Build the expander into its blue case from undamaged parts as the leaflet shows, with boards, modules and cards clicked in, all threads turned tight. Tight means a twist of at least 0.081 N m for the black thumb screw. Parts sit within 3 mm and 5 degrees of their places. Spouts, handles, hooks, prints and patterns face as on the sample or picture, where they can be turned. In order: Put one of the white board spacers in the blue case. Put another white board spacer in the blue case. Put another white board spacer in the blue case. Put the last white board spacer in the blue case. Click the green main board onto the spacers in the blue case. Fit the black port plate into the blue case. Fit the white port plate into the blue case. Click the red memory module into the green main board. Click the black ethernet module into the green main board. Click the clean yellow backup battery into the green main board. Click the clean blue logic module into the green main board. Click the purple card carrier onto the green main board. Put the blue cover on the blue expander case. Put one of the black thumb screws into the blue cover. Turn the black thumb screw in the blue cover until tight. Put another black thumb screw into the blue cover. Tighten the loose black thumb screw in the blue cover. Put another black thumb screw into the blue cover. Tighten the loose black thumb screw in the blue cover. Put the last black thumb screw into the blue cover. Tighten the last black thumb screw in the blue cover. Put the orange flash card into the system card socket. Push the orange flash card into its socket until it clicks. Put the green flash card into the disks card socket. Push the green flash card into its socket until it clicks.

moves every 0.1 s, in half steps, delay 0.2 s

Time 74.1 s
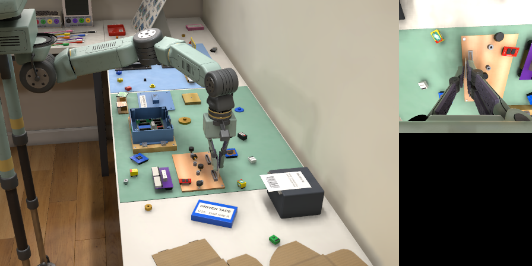C529 R519690551500600501401500485003e466631624

hold
hold
hold
hold
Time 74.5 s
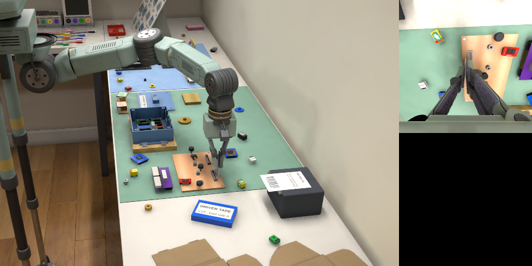C529 R519690551500600501401500485002e466631624

R500482500
R498464504
R483452528
R468454557500498500500
R455462582
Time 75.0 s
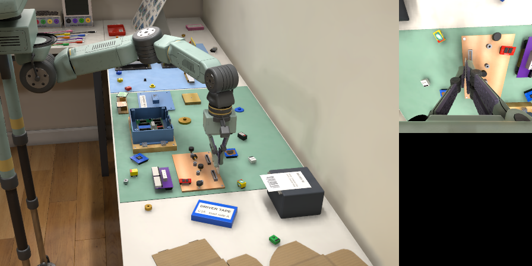C529 R518685552500600500401500485002e465627627

R444474598
R439480605500498503500
R441480603
R440478606501498502500
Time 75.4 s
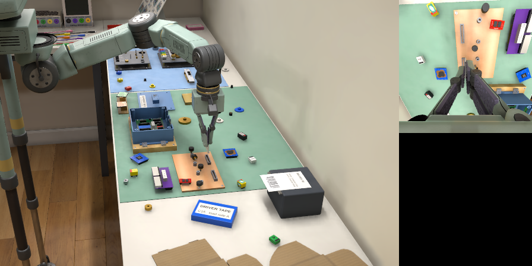C529 R508678570501600500401501484002e458621649

R440480606501498502500
R439486605
R439492605500498503500
R440496606
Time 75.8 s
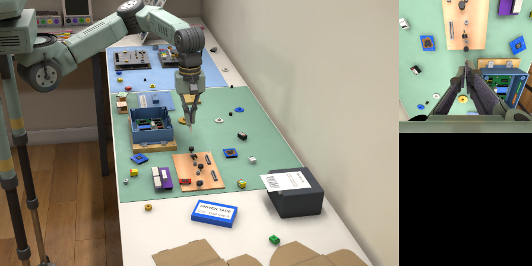C529 R495673592502600500402502483002e444617671

R444498601501498502500
R452500582
R463500561
R480502533
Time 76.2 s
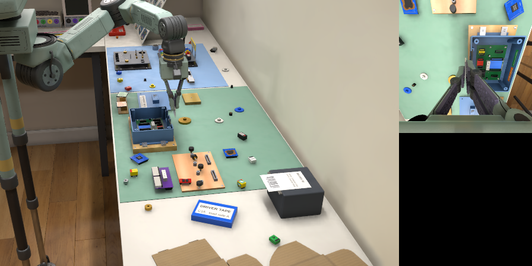C529 R481672616502600500402502481002e426618688

hold
hold
hold
hold
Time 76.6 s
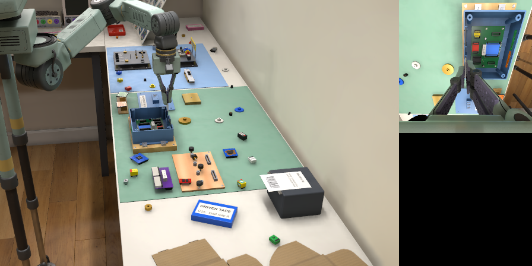C529 R479672620501600500402501481002e423619691

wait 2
R500510500
R500520500
R500516500
R500506500
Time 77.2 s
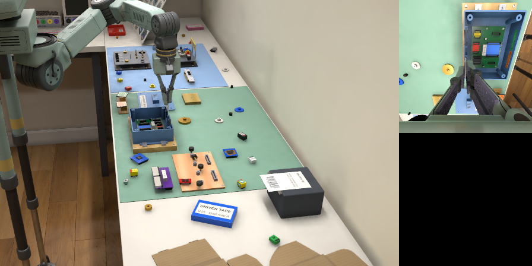C529 R479674620501600500402501481002e423620691

hold
hold
R500502500
R500506500
R500510500
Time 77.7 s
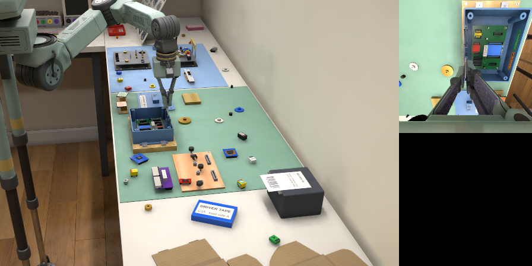C529 R479675620501600500402501481002e423620691

R500510500
R500510500
R500512500498498501500
R500512500
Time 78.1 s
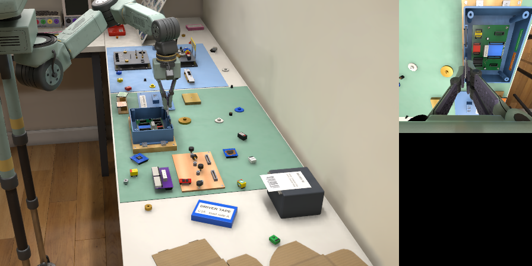C529 R479678620501600500402501481002e423621691

R500510500
R500508500
R500510500
R500510500
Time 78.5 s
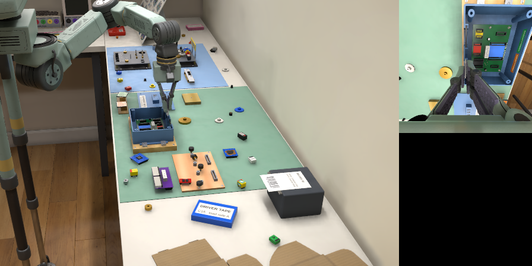C529 R479680620500600500402500480002e423622692

R500510500
R500510500
R500510500
R500508500
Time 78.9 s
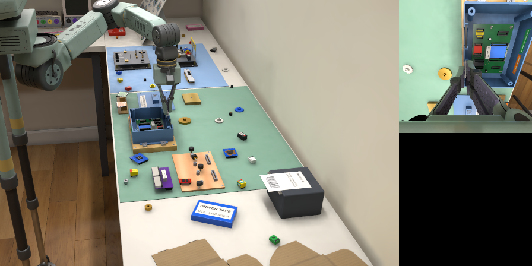C529 R479682620500600500402500480002e424623692

hold
R500500500
hold
hold
